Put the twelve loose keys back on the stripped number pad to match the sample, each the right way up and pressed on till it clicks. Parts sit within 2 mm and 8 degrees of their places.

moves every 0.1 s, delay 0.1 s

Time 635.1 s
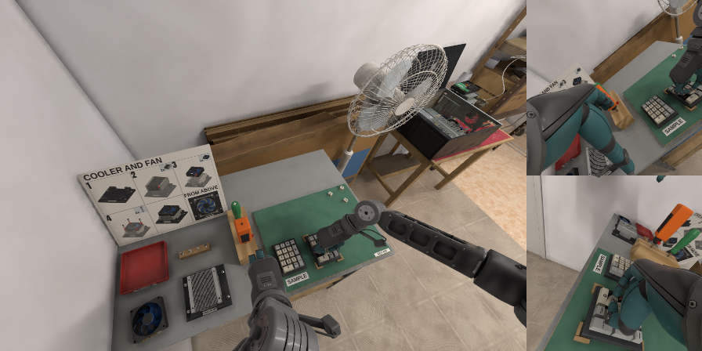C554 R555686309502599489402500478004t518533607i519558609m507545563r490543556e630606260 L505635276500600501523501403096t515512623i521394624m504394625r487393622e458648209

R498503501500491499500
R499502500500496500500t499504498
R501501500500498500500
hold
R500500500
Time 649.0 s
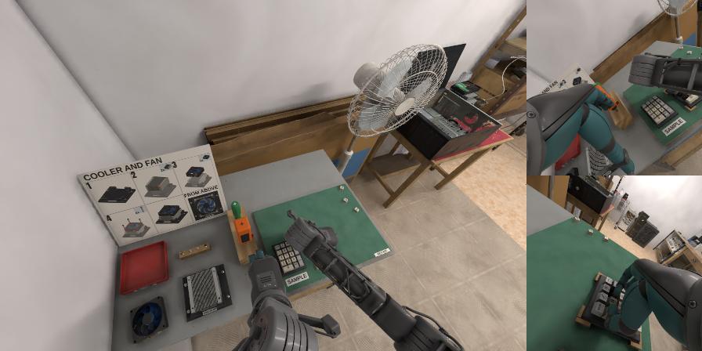C554 R552690317500600500597500525010t517529607i518563608m506545564r490543557e589644245 L505635276500600501523501403096t515512623i521394624m504394625r487393622e458648209

Rm500499507r500498506
Rm500500505r500499504
Rm500500504r500500503
R500499500
R500497500
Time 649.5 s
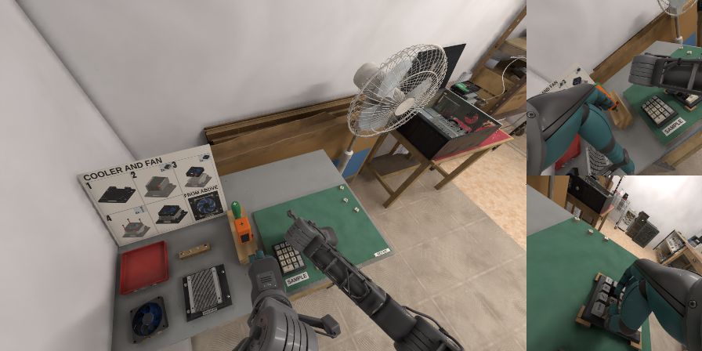C554 R552690317500600500597500525009t517529606i518565608m506543573r490540565e589644245 L505635276500600501523501403096t515512623i521394624m504394625r487393622e458648209

R498496499500500501500
R494497498499500502500
R491499497499500503500e498501501
R491501498499500504500e498501501
R494503498499500503500
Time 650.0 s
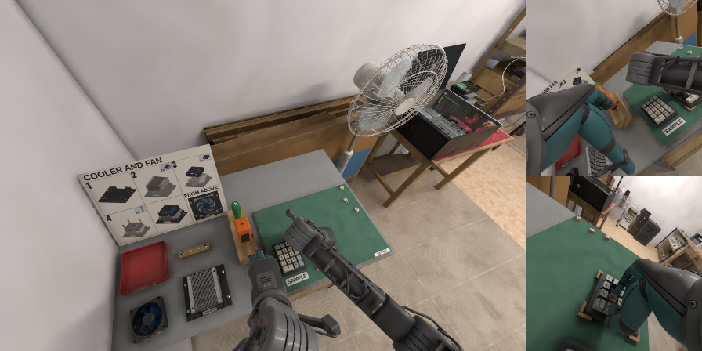C554 R549689317497600499597503525009t517529606i518565608m506543574r490540566e589644245 L505635276500600501523501403096t515512623i521394624m504394625r487393622e458648209

R497506499
R499507500
R500506500
hold
hold
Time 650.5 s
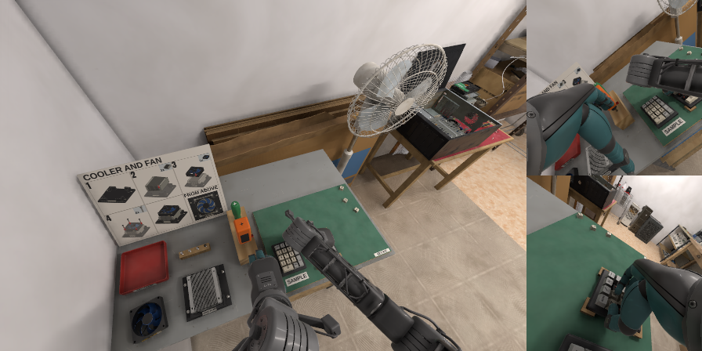C554 R548691316495600499597505524009t517529606i518563606m506543574r490540566e588644245 L505635276500600501523501403096t515512623i521394624m504394625r487393622e458648209

Ri499502502
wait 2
R499500499i499502503
R499495500
R503491505500498501500i499502502
R509489513500495500500
R519492527500489499500i500499499
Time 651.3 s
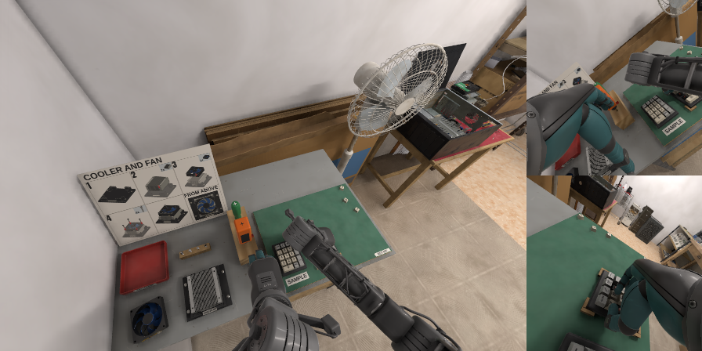C554 R548689317495600499597505526010t517529606i517566609m506543574r490540566e589644245 L505635276500600501523501403096t515512623i521394624m504394625r487393622e458648209

R526496540500484499500
R533498549500480499500e527482520
R536499553500478499500e528479521
R538499555501477499500
R538499555501477499500
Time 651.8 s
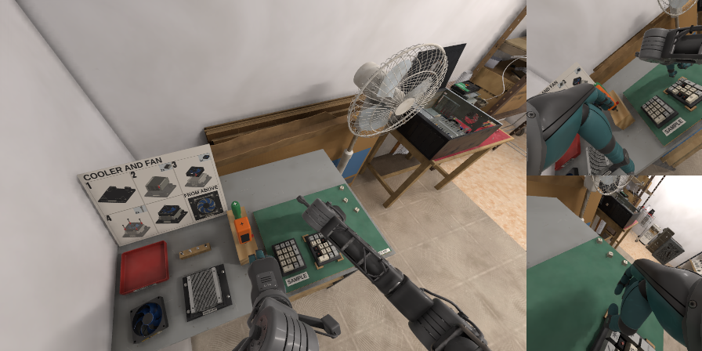C554 R562687337497600497585504552010t517529606i517565608m506543574r490540566e599637254 L505635276500600501523501403096t515512623i521394624m504394625r487393622e458648209

R537499555502476499500
R537499555502476499500
R536500553502478499500
R533501549502480500500
R525505537501484500500
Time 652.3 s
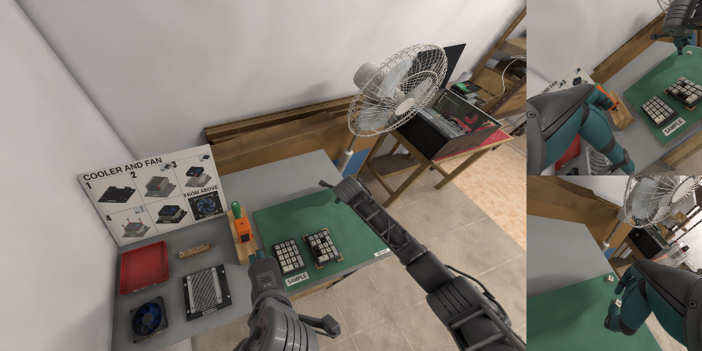C554 R581687366500600498557501582010t517529606i517565608m506543574r490540566e606627264 L505635276500600501523501403096t515512623i521394624m504394625r487393622e458648209

R517509524501490500500
R508510511501495500500
R502509504501498500500
hold
hold
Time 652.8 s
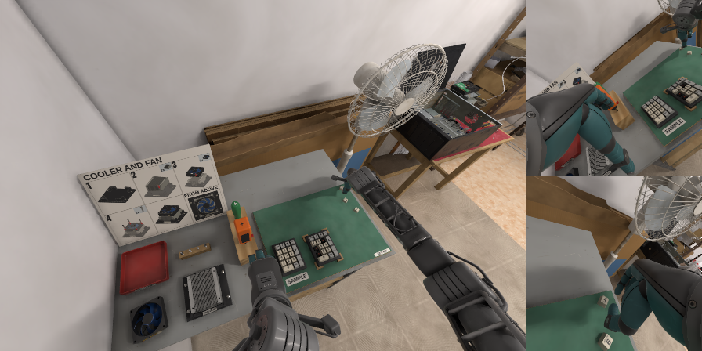C554 R589691377500600499542500591010t517529606i517565608m506543574r490540566e605623270 L505635276500600501523501403096t515512623i521394624m504394625r487393622e458648209

hold
hold
R499503502
R498506503500499500500
R497510504
R497511504
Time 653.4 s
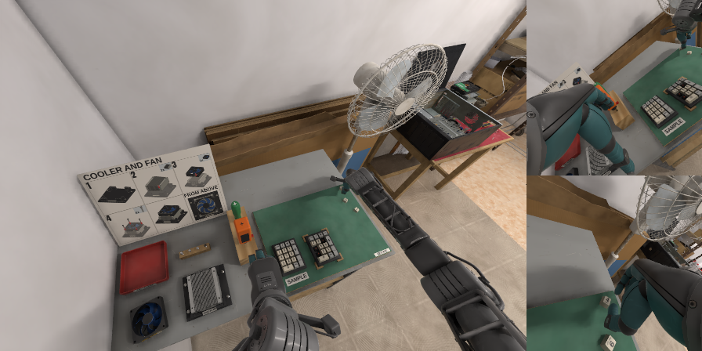C554 R589692378500600500542500591010t517529606i517565608m506543574r490540566e604623270 L505635276500600501523501403096t515512623i521394624m504394625r487393622e458648209

R498511503
R500508501
R501504500
hold
hold
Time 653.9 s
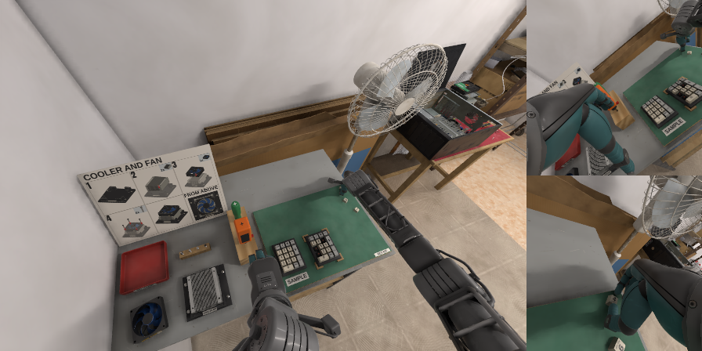C554 R588697379500600500541500591010t517529606i517565608m506543574r490540566e601624272 L505635276500600501523501403096t515512623i521394624m504394625r487393622e458648209

Rt501505500i501494499
hold
Ri501494500
Rt500502500i501495500
Rt500498499i500499499
R500501500t500500498i500497498m500500499r500500499
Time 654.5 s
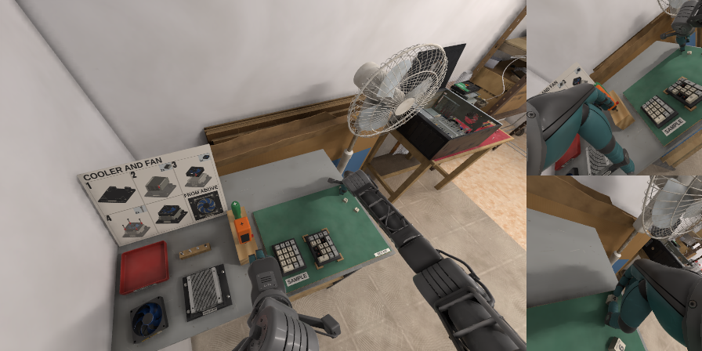C554 R588697379500600500541500591003t518533607i518559608m506543574r490540566e601624272 L505635276500600501523501403096t515512623i521394624m504394625r487393622e458648209

Rt500503497i500497497m500500497r500500497
R500497500
R499493500t500505498i501496498m500500497r500500497
R500489500i501495498m500500497r500500497
R500487500m500500497e508495500
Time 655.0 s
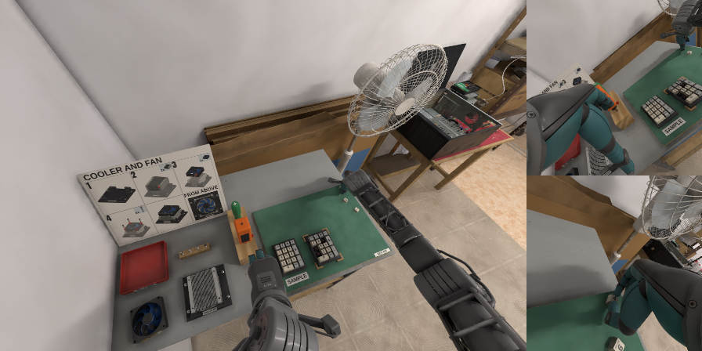C554 R588696379500600500541500591003t518533606i518559607m506543571r490540563e601624271 L505635276500600501523501403096t515512623i521394624m504394625r487393622e458648209

R501488500t500503498m500500497r500500497
R500491500
R499495500m500500497r500501497
R500498500
hold
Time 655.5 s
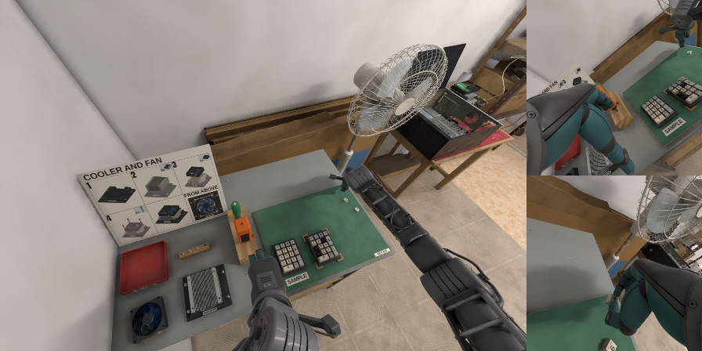C554 R588691379500600500541500591003t518533606i518559608m506543566r490541558e604622271 L505635276500600501523501403096t515512623i521394624m504394625r487393622e458648209

Rm500501498r500501499
hold
R499498498500499500500
R497497495500498500500m500501499r500501499
R493495488500496500500
R488494480500494500500
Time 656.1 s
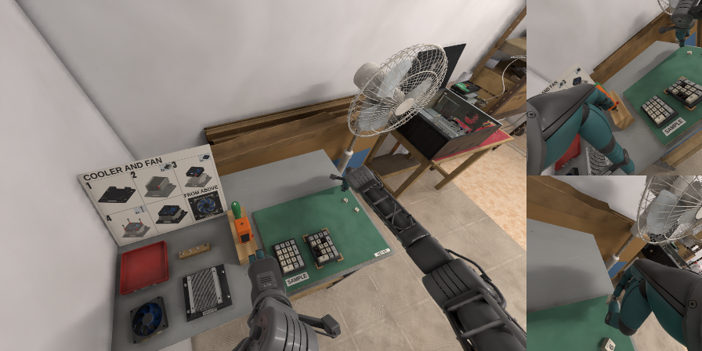C554 R587690378500600500540500592004t518533606i518559608m506544563r490542556e605622271 L505635276500600501523501403096t515512623i521394624m504394625r487393622e458648209

R482494470500490500500
R478496462499488500500
R475499457499486500500
R473500455499485500500
R473501454499485500500
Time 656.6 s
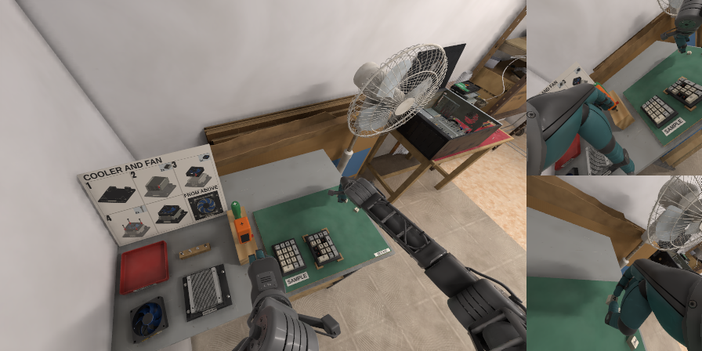C554 R578687362500600500524500597004t518533606i518559608m506545563r490543556e616623259 L505635276500600501523501403096t515512623i521394624m504394625r487393622e458648209

R473501454500485501500
R473501454500485501500
R473501454499485500500e518490484
R473501455499485500500
R474501455499485500500
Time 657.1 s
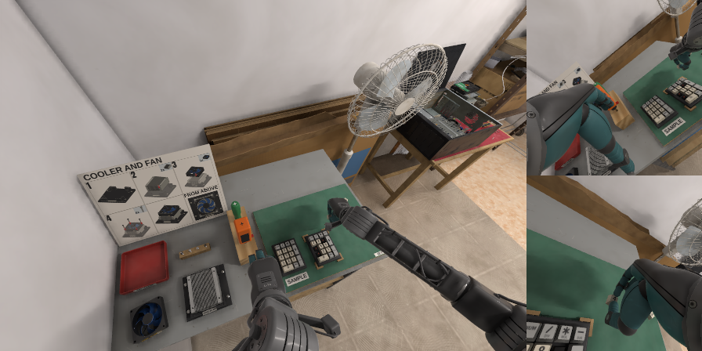C554 R564687338500600500497500600004t518533606i518559608m506545563r490543556e626620248 L505635276500600501523501403096t515512623i521394624m504394625r487393622e458648209

R475501456499486500500
R476501459499487500500
R480502466500489501500
R485503474500491501500
R491503484499494500500
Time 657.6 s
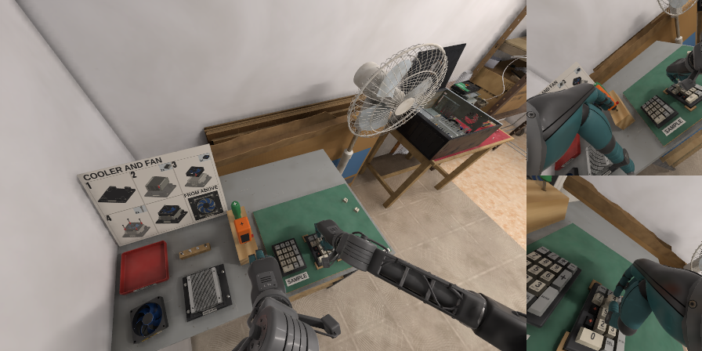C554 R552687317500600500473500596004t518533606i518559608m506545563r490543556e631617242 L505635276500600501523501403096t515512623i521394624m504394625r487393622e458648209

R495502493
hold
R500501499
hold
hold
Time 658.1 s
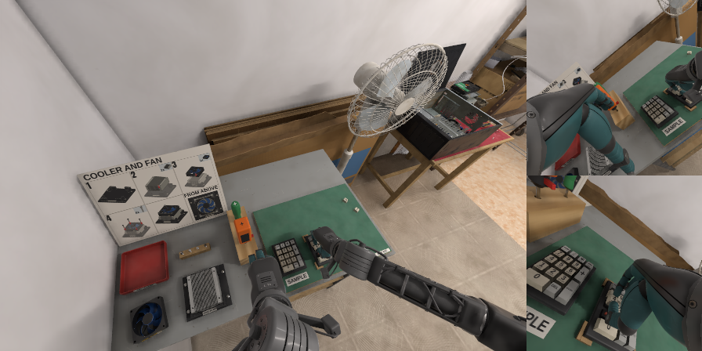C554 R549688312500600499468501595004t518533606i518559608m506545563r490543556e631617241 L505635276500600501523501403096t515512623i521394624m504394625r487393622e458648209

R500501501
R500502501
R500503500
R500504500
R500504500
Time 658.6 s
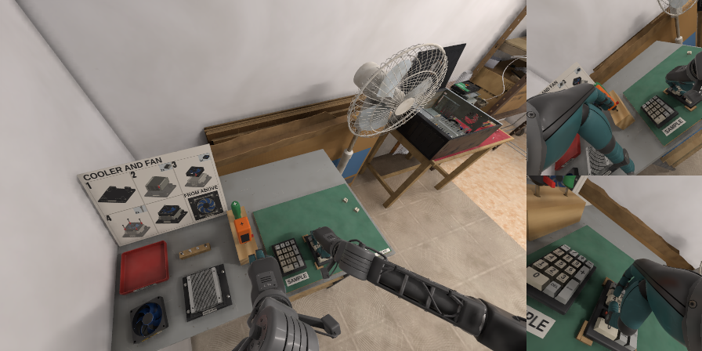C554 R549689313500600499468501595004t518533606i518559608m506545563r490543556e631617241 L505635276500600501523501403096t515512623i521394624m504394625r487393622e458648209

R500503500
R500502500
hold
hold
hold
Rt500501500i500497499
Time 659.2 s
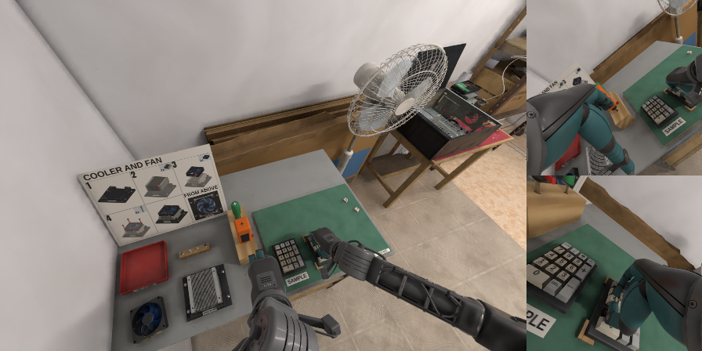C554 R549690313500600499468501595004t518533606i518559608m506545563r490543556e631618240 L505635276500600501523501403096t515512623i521394624m504394625r487393622e458648209

Rt500499500i500499500
Rt500498500i500502500
Rt500496500i500505500
hold
Rt500498500m500499505r500498504
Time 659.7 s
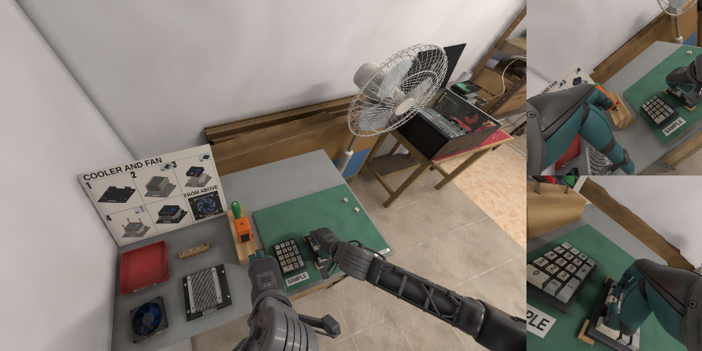C554 R549690313500600499468501595008t518530606i518562608m506545563r490543556e631618240 L505635276500600501523501403096t515512623i521394624m504394625r487393622e458648209

Rm500499506r500499505
Ri499501500m500500506r500499506
Rm500500506r500499505
Rr500499504
R500499500m500500502
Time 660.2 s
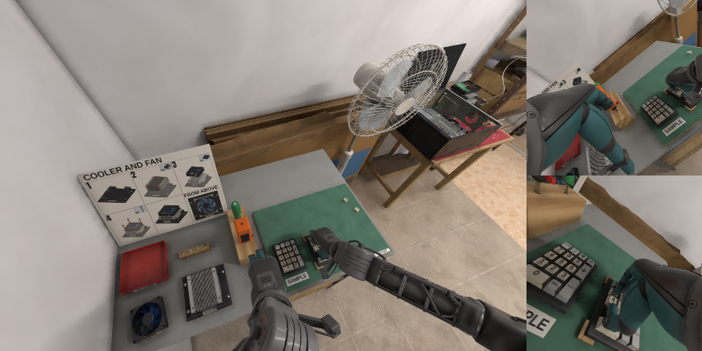C554 R549690313500600499468501595010t518529606i518564608m506544571r490541563e631618240 L505635276500600501523501403096t515512623i521394624m504394625r487393622e458648209

R500497500m500500501
R501496498
R502497494498500499500m500500502r500500501
R503499491497500499500
R503501491496500499500
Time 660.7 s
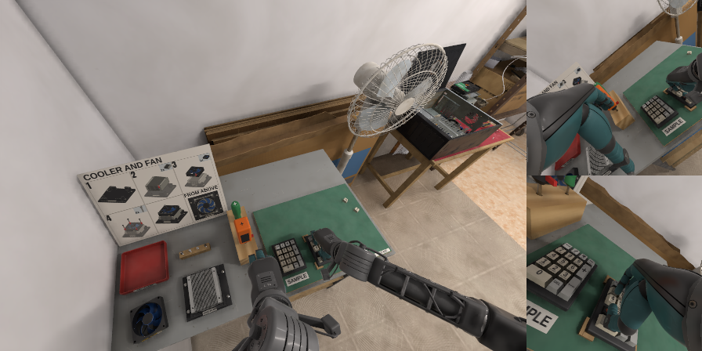C554 R550689311501600498468502595010t518529606i517565608m506544573r490541565e632617240 L505635276500600501523501403096t515512623i521394624m504394625r487393622e458648209

R502503494497500499500r500500501
R500506497
R500507499
R500506499
R501506499
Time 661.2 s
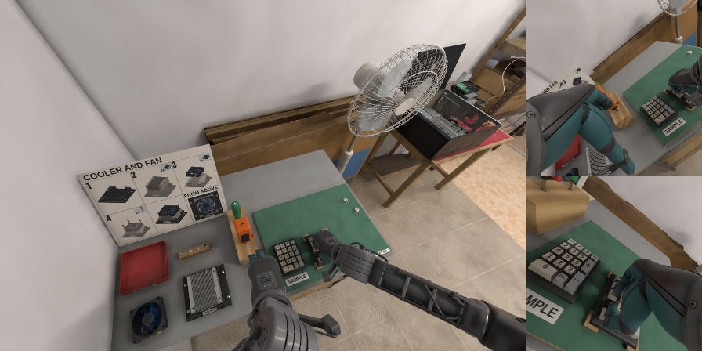C554 R553690302501600495470505595010t518529606i518564607m506544574r490541566e634617231 L507635269500600501521501402096t515512623i521394624m504394625r487393622e460648203

hold
Ri499502502
Rt499500500i499503503
hold
R501502498i499503504
R501497498i499504504
R503493502499502499500
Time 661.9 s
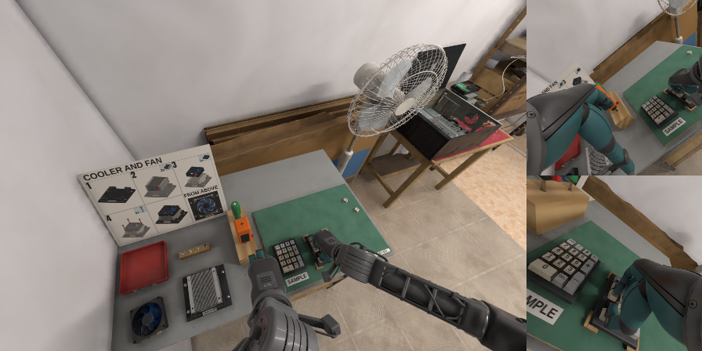C554 R553690302501600495470505595010t517529606i518564607m506544574r490541566e634617231 L507635269500600501521501402096t515512623i521394624m504394625r487393622e459648203

R507490509500506500500
R516490522501512500500i500500499
R527494536501520500500i500498498e496502507
R535498548501527500500
R540498555502531500500
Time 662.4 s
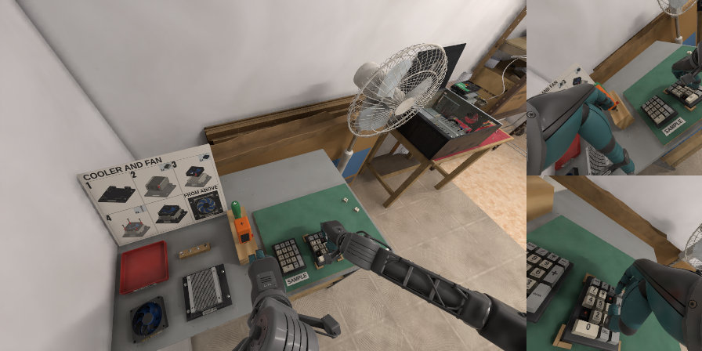C554 R559686320501600495489505599011t517529606i517566608m506544574r490541566e632616242 L505635276500600501523501403096t515512623i521394624m504394625r487393622e458648209

R542499558502533500500
R544499559503533500500
R543499558503533499500
R541500554502532499500e469512530
R534502546502527499500e471507530
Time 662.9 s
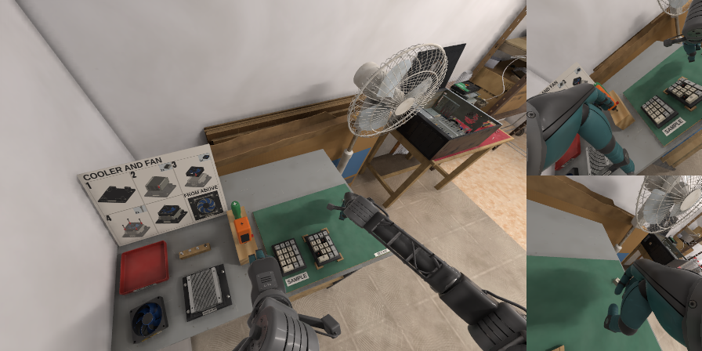C554 R581687350499600498546502589011t517529606i517565608m506544574r490541566e620625250 L505635276500600501523501403096t515512623i521394624m504394625r487393622e458648209

R525506534502519498500
R515510520501511498500
R506510508500505499500
R502506502
R500503500
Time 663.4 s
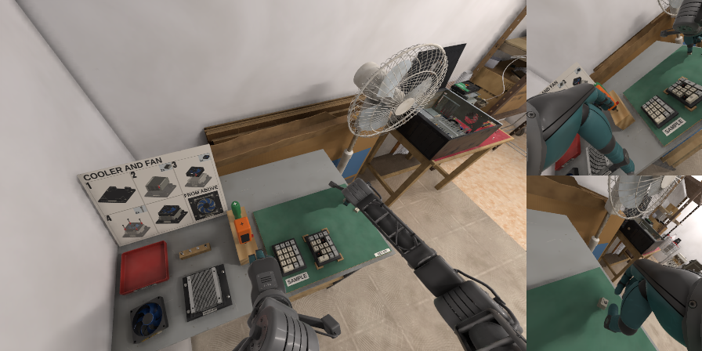C554 R590690362500600499567501575010t517529606i517565608m506544574r490541566e609627261 L505635276500600501523501403096t515512623i521394624m504394625r487393622e458648209

hold
hold
hold
R499503501
R498506503
R497510504501499500500
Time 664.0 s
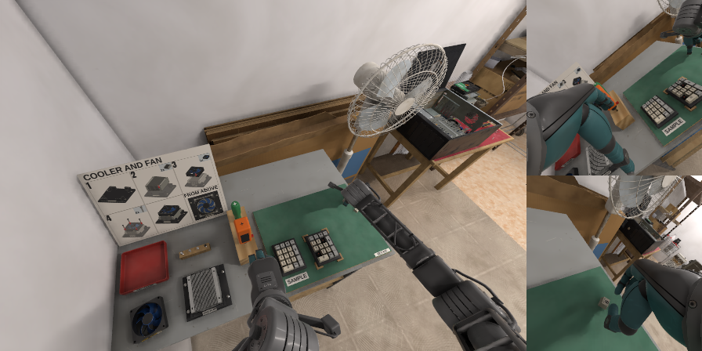C554 R589692362500600499566500575010t517529606i517565608m506544574r490541566e609627261 L505635276500600501523501403096t515512623i521394624m504394625r487393622e458648209

R497511504
R498511502
R499508501
hold
hold
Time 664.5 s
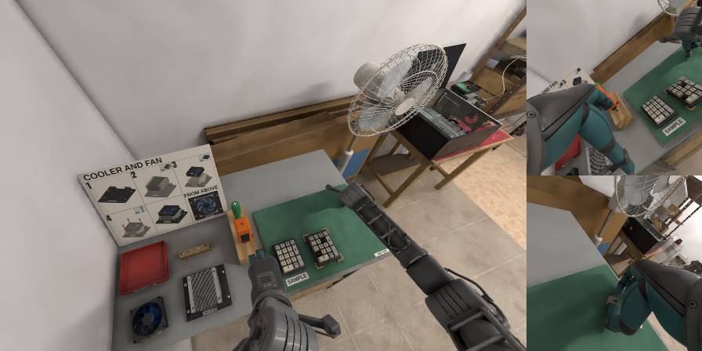C554 R588696364500600500566500575010t517529606i517565608m506544574r490541566e606629262 L505635276500600501523501403096t515512623i521394624m504394625r487393622e458648209

hold
Rt501504500i501495500
hold
Rt500504500i500495500
Ri501495500
Rt500502500i501495500
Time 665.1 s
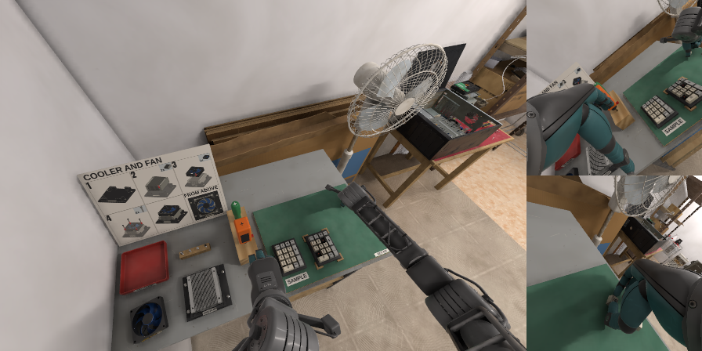C554 R588696364500600500566500575004t518533606i518560608m506544574r490541566e606629262 L505635276500600501523501403096t515512623i521394624m504394625r487393622e458648209

Rt500499500i500499500
Rt500501499i500498498m500500499r500500499
Rt500503498i500496497m500500497r500500497
hold
R500501500t500505498i501494498m500500497r500500497
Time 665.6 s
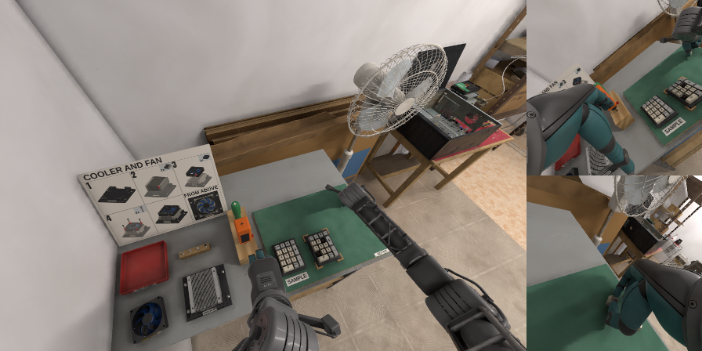C554 R588696364500600500566500575003t518533606i518559608m506544572r490541564e606629262 L505635276500600501523501403096t515512623i521394624m504394625r487393622e458648209

R500500500m500500497r500500497
R500497500i501494497m500500497
R500494500m500500497r500500497
R500490500
R500487500m500500497r500501497
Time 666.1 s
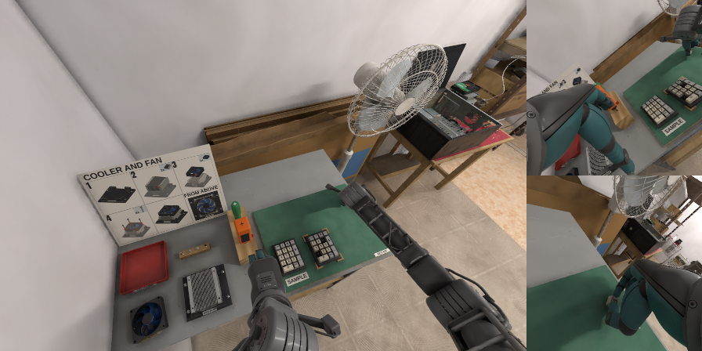C554 R588695364500600500566500575003t517533607i518558609m507544568r490541560e606628262 L505635276500600501523501403096t515512623i521394624m504394625r487393622e458648209

R500488500
R500491500
R500495500m500500497r500501498
hold
hold
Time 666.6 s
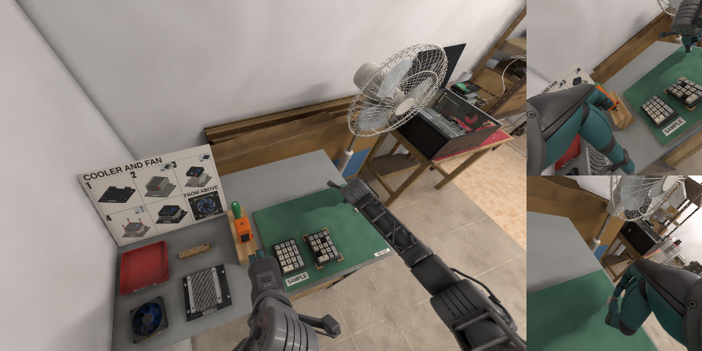C554 R588690364500600500566500575003t517533607i518558609m507544564r490542557e608628261 L505635276500600501523501403096t515512623i521394624m504394625r487393622e458648209

hold
R500498500499499500500
R499495499499496500500
R498493498500491500500
R498492496500486500500
R496493494500479500500
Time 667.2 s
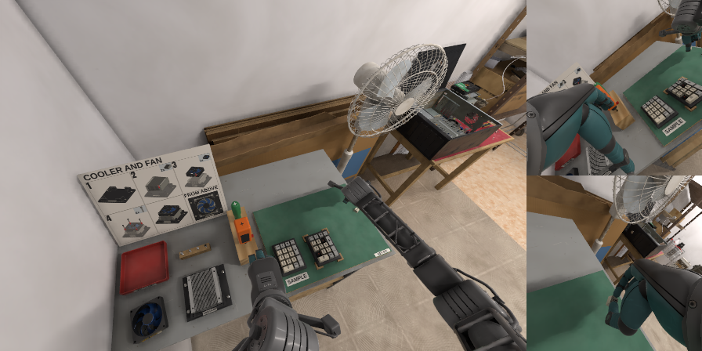C554 R588688363500600500561500579003t517533607i518558609m507544563r490542556e610627261 L505635276500600501523501403096t515512623i521394624m504394625r487393622e458648209

R494494491500473500500e527485489
R491497488500469500500
R489499485499468500500
R486501482499467500500
R484501479500467501500
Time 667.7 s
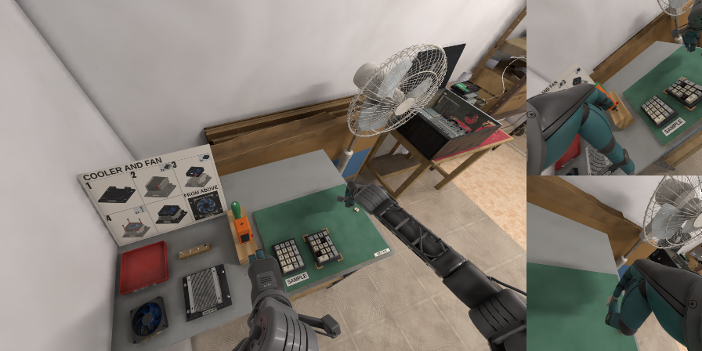C554 R584686358501600500518500598003t517533607i518558608m507544563r490542556e622620255 L505635276500600501523501403096t515512623i521394624m504394625r487393622e458648209

R483501476499467501500
R481501474499467500500
R480501473499467500500
R479501472499467501500
R479500472499467501500
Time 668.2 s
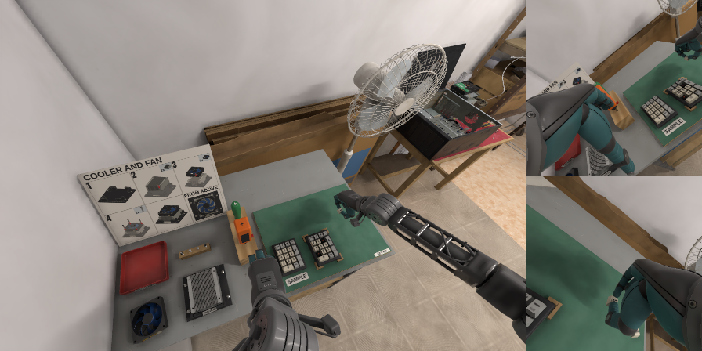C554 R575686346501600500460500592003t517533607i518558608m507544563r490542556e632609252 L505635276500600501523501403096t515512623i521394624m504394625r487393622e458648209

R479500472499467501500
R479500472499467500500
R480501473500466500500
R481501476499466500500
R483500478499467501500
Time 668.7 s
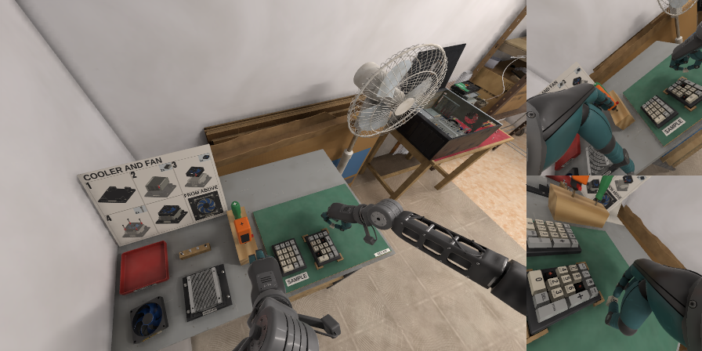C554 R565686332501600501415500553003t517533607i518558608m507544563r490542556e635604253 L505635276500600501523501403096t515512623i521394624m504394625r487393622e458648209

R485500481499467501500
R487500484499467500500
R490500488499468500500
R492500490500470500500
R495501492500475500500
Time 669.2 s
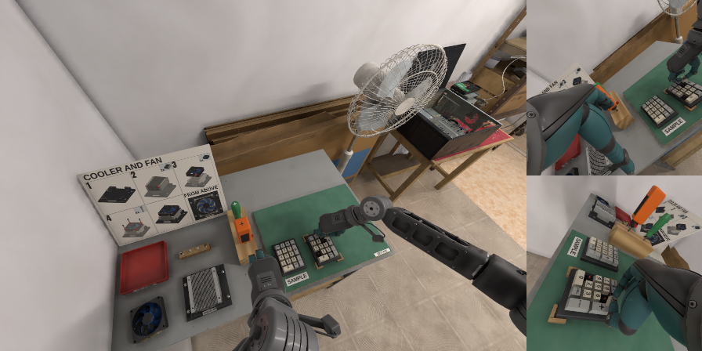C554 R557686322500600500400500498003t517533607i518558608m507544563r490542556e630609257 L505635276500600501523501403096t515512623i521394624m504394625r487393622e458648209

R497502495499481499500
R498502498499489499500
R499502499500494500500
R500502500500498500500
hold
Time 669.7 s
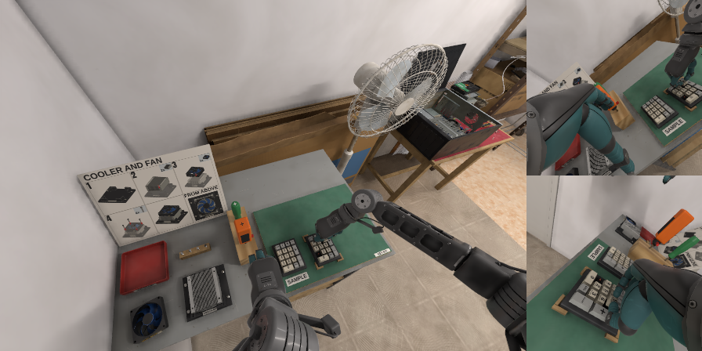C554 R558687312500600500405500470003t517533607i518558608m507544563r490542556e627612253 L507635269500600501521501402096t515512623i521394624m504394625r487393622e459648203

hold
hold
R500501500
R499503500500501500500
R499505501
R499506501
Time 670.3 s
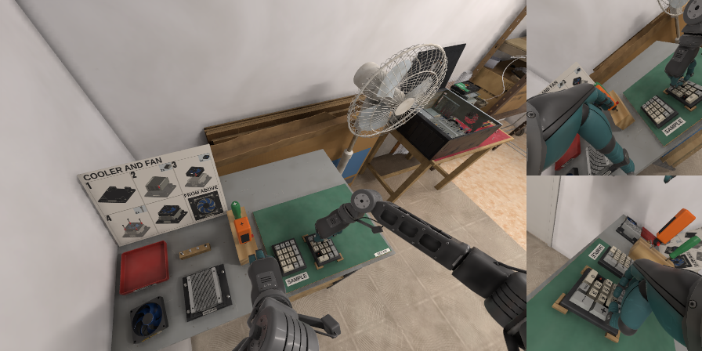C554 R555688320500600500405500468003t517533607i518558608m507544563r490542556e625612261 L505635276500600501523501403096t515512623i521394624m504394625r487393622e458648209

R499505501
R500504500
hold
hold
hold
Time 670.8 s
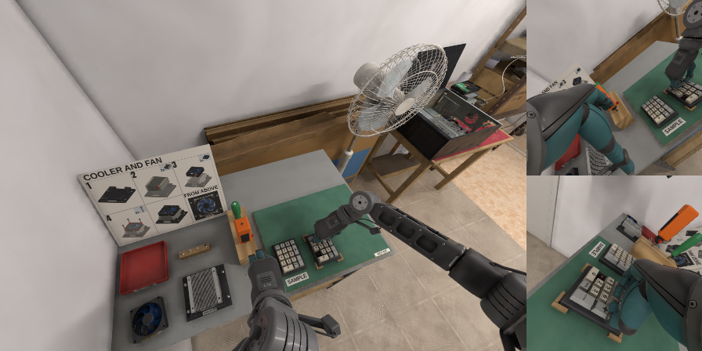C554 R555690320500600500405500469003t517533607i518558608m507544563r490542556e624613262 L505635276500600501523501403096t515512623i521394624m504394625r487393622e458648209

Rt501503499i501497499
Rt501500500i500499500
Rt500498500i500502500
Rt499495501i499505499
Rt499496500i499507500m500500502r500499502
Ri499505500m500499506r500499505
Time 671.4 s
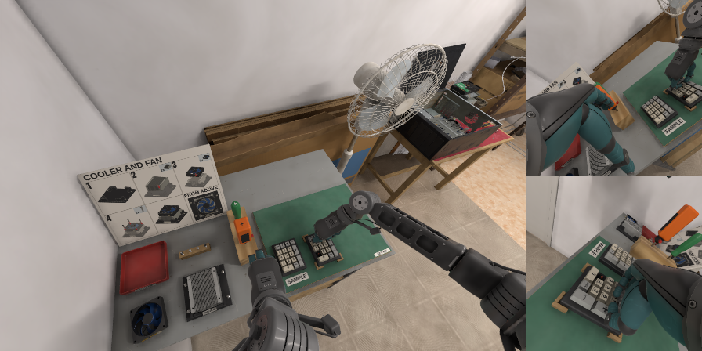C554 R555690320500600500405500469006t518531607i518560608m507544563r490542556e624613262 L505635276500600501523501403096t515512623i521394624m504394625r487393622e458648209

Rt500500499r500499505
Rm500500506r500499506
Rm500500506r500499505
Rr500499504
hold
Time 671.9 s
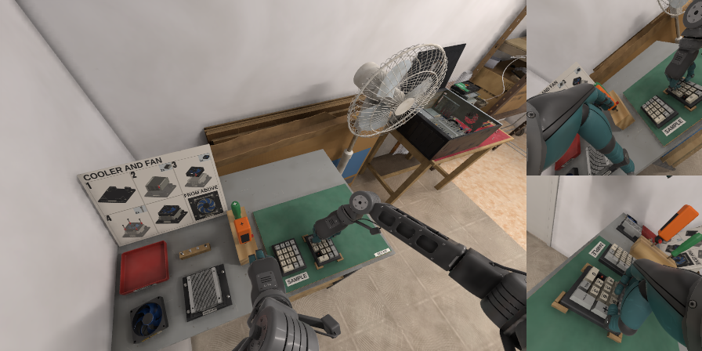C554 R555690320500600500405500469010t517529607i517565608m507543571r490541564e624613262 L505635276500600501523501403096t515512623i521394624m504394625r487393622e458648209

R500498500r500500501
R502497501501501499500m500501501
R506497503501501498500
R509499503501500497500
R509501503501500496500
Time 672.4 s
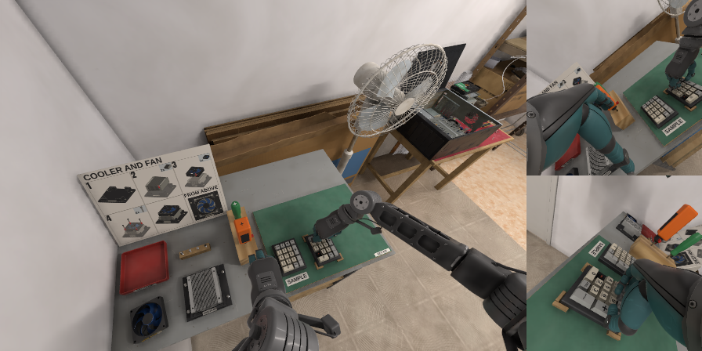C554 R556689321501600501405501469011t517529607i517565608m507544574r490540566e625612261 L505635276500600501523501403096t515512623i521394624m504394625r487393622e458648209

R507503502
R503506501e500498503
R500507500e498500503
R500506500500500499500
R501506500
